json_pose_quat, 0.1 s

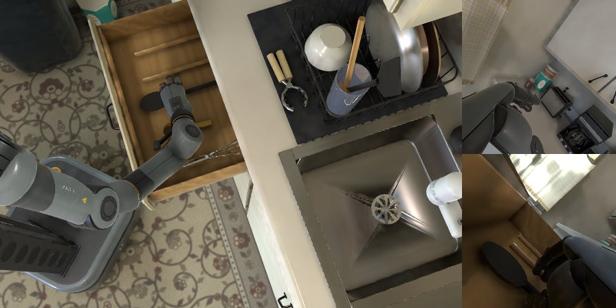R 480 -285 25, 41 23 -88, 59 66 45, 29, tips 17 25 122, 26 70 125, 6 70 124, -15 71 121. L 571 67 581, 27 -90 -34, -94 -32 12, 96, tips 17 13 122, 29 -106 124, 6 -107 125, -18 -107 121. Camera 71 -680 1407, 23 11 -97, 44 -90 0
{"right": {"position": [0.480, -0.285, 0.025], "rotation": [0.153, 0.363, 0.899, 0.190], "gripper": 0.029, "thumb": [0.017, 0.025, 0.122], "index": [0.026, 0.070, 0.125], "middle": [0.006, 0.070, 0.124], "ring": [-0.015, 0.071, 0.121]}, "left": {"position": [0.571, 0.067, 0.581], "rotation": [0.372, 0.685, -0.448, 0.438], "gripper": 0.096, "thumb": [0.017, 0.013, 0.122], "index": [0.029, -0.106, 0.124], "middle": [0.006, -0.107, 0.125], "ring": [-0.018, -0.107, 0.121]}}

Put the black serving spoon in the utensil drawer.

{"right": {"position": [0.479, -0.286, 0.028], "rotation": [0.152, 0.364, 0.899, 0.189], "gripper": 0.041, "thumb": [0.017, 0.013, 0.124], "index": [0.026, 0.071, 0.125], "ring": [-0.015, 0.070, 0.121]}, "left": {"position": [0.571, 0.066, 0.581]}}
